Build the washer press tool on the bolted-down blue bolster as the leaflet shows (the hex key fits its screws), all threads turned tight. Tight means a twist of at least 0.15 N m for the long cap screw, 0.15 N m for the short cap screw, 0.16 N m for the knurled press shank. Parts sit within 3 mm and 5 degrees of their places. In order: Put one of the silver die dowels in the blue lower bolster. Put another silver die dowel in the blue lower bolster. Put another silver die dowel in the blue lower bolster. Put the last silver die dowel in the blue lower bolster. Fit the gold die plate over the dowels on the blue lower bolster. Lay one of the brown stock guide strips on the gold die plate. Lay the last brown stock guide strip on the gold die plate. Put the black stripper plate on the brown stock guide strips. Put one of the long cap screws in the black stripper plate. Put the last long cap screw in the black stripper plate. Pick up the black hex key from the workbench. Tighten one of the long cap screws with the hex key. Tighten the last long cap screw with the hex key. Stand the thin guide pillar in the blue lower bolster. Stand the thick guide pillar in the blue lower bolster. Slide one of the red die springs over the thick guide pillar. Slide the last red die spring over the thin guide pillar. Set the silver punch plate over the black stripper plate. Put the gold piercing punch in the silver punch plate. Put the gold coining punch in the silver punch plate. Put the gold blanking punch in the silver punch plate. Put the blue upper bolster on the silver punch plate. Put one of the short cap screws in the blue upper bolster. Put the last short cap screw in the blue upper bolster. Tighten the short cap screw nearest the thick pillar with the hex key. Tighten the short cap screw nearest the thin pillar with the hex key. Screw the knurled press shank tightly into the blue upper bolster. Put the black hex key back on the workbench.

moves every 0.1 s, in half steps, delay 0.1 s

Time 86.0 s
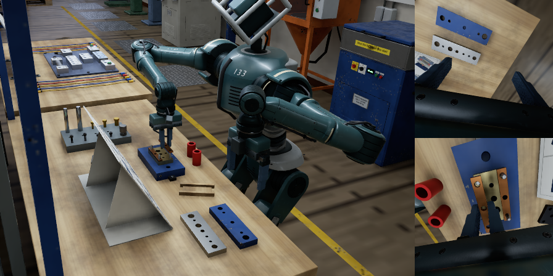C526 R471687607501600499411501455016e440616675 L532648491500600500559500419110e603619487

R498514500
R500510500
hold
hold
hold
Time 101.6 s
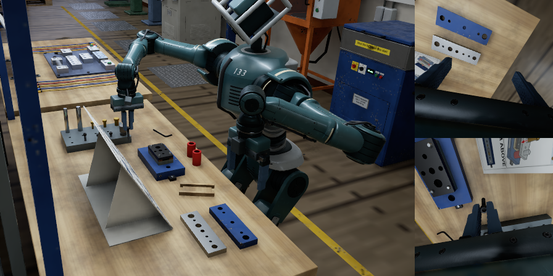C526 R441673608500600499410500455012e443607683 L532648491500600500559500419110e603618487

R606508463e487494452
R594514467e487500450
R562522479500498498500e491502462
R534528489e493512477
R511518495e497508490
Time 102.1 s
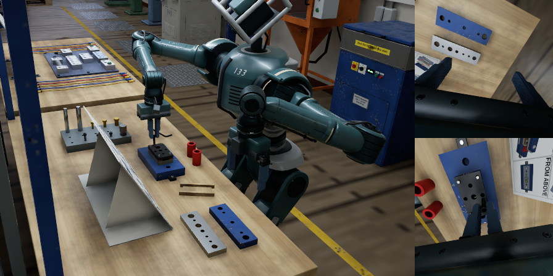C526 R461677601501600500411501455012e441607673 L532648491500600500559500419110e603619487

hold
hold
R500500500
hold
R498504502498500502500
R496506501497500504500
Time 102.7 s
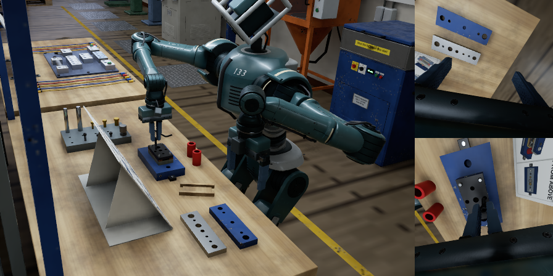C526 R462678601501600499411501455012e441607673 L532648491500600500559500419110e603619487

R498508500
R498508500
R500512500
R500514500
R500510500
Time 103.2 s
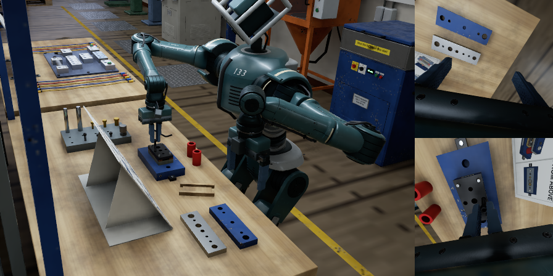C526 R461680601500600498411499455012e440609673 L532648491500600500559500419110e603619487

hold
hold
hold
R500512500
R500524500
R500530500
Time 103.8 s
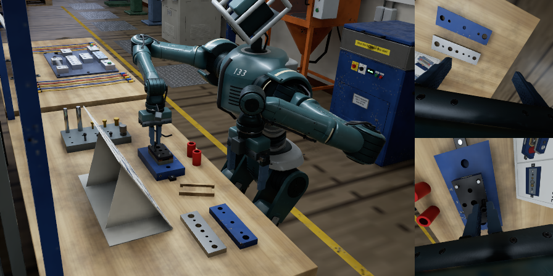C526 R461684601500600499411499455012e440610672 L532648491500600500559500419110e603619487

R500528500
R500524500
R500520500
R500512500
hold
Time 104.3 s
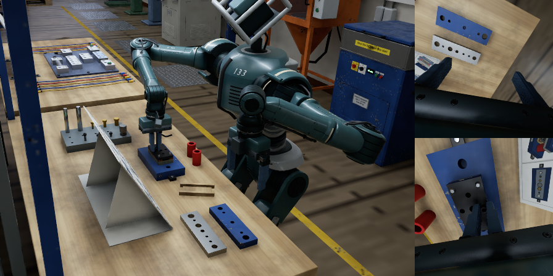C526 R461689601499600499411499455012e440613672 L532648491500600500559500419110e603619487

hold
R500502500
R500496500
hold
hold
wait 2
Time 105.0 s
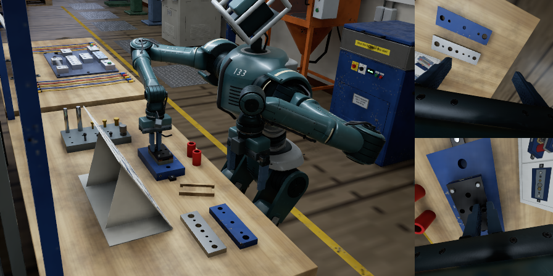C526 R461689601500600498411499455012e440613672 L532648491500600500559500419110e603619487

R500500500
R500504500500500500514
hold
hold
hold
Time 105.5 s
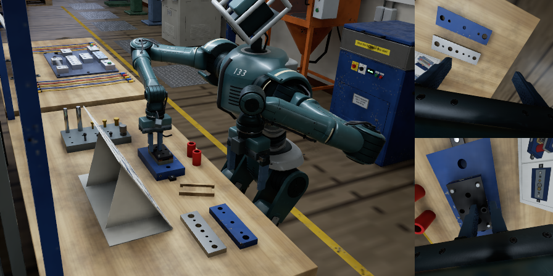C526 R461689601499600498411499455026e440613672 L532648491500600500559500419110e603619487

R500498500
R500482500
R498466502
R480466511500500500503
R456474522
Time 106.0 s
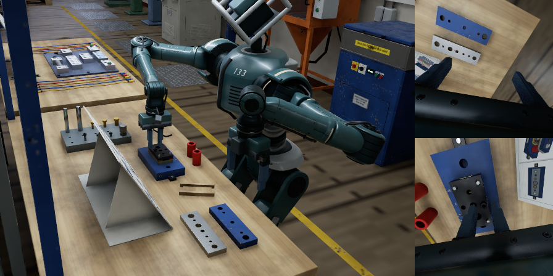C526 R460683602499600498411499455026e440611674 L532648491500600500559500419110e603619487

R426486534
R405494543
R394498549502502498500e517496551
R390498551
R390498551
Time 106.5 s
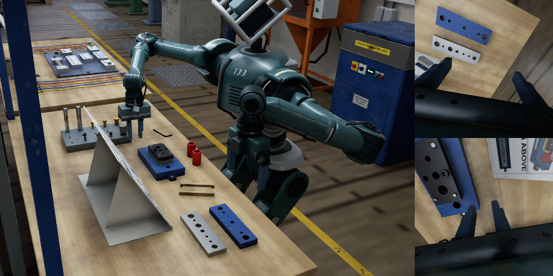C526 R435681613500600499410499455029e444610687 L532648491500600500559500419110e603619487

R389500553
R392500551
R392500549
R390500549
R390500549
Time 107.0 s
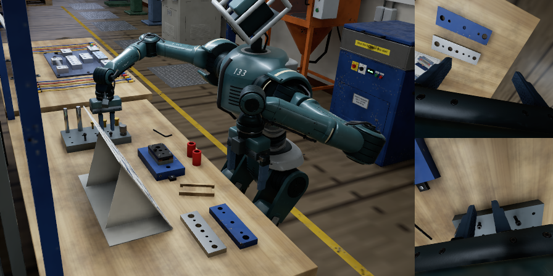C526 R406681627500600499410500456029e446612690 L532648491500600500559500419110e603619487

R398504546502502500500e490502474
R413508540
R442518524
R470526512500500502500
R488520502
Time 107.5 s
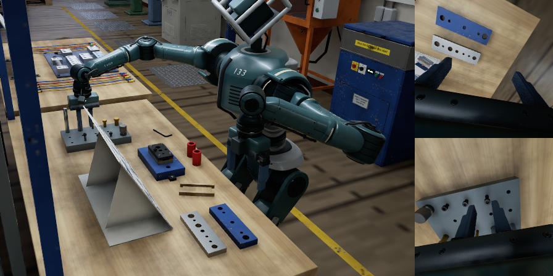C526 R387685636500600500410500456029e443614684 L532648491500600500559500419110e603618487

hold
hold
hold
R498514500
R498528502
